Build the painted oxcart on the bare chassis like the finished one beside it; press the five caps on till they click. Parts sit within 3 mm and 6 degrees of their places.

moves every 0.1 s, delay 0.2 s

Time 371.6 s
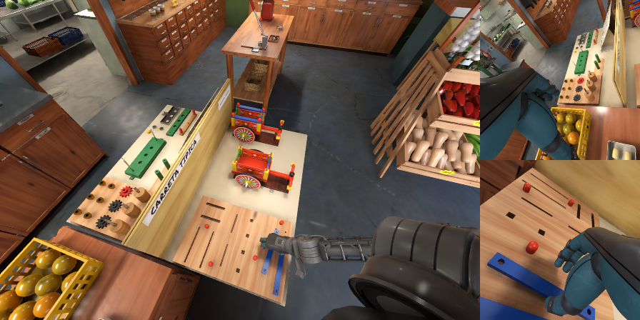C555 R538719285499600500409499542047t515516624i524578625m506578625r490540566e632616269 L387564202500600501533501406096t515512623i521394624m504394625r487393622e418577117 E452555

R501511501i500496500
R500513499t500503500i500496500m500496500
R500511499t500503500m500496500
R500508500t500503500i500496500m500496500
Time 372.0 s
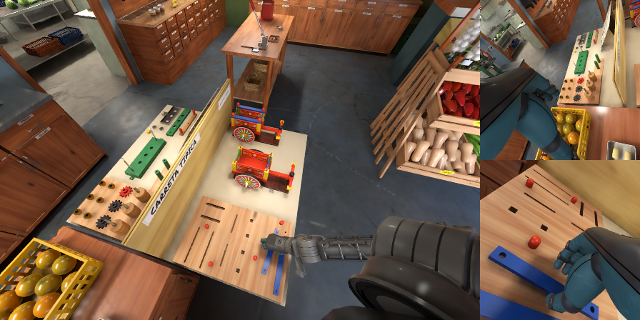C555 R539724285500600500409500541037t515520624i524573625m506573625r490540566e630618269 L387564202500600501533501406096t515512623i521394624m504394625r487393622e418577117 E452555

R500505500t500503500i500496500m500496500
R500502500t500503500m500496500
Rt500503500i500497500m500496500
Rt500503500i500497500m500496500
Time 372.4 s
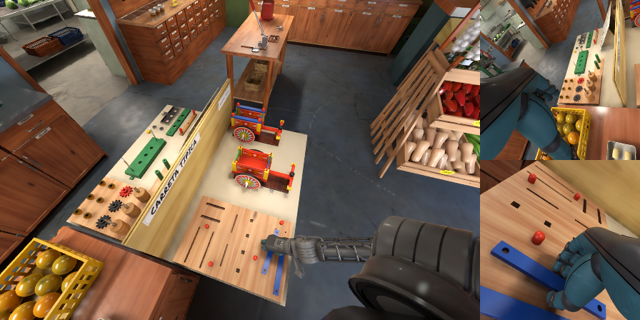C555 R539726285500600500409500541030t515523624i524569625m506568625r490540566e629620268 L387564202500600501533501406096t515512623i521394624m504394625r487393622e418577117 E452555

R500501500t500504500i500497500m500496500
Ri500497500m500496500
R500500500t500498500i500497500m500495500
Ri500497500m500498500
